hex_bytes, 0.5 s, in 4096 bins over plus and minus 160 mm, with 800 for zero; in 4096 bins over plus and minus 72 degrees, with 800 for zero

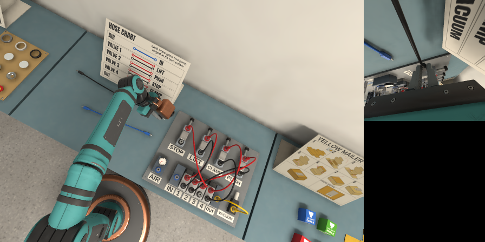R 39 891 312, 57 78 -27, 48 -5 88, 14. Base. Camera 961, 16 94 31, 99 -17 0

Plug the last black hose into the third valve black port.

4A940C7FA6BC994B56FF1800800800
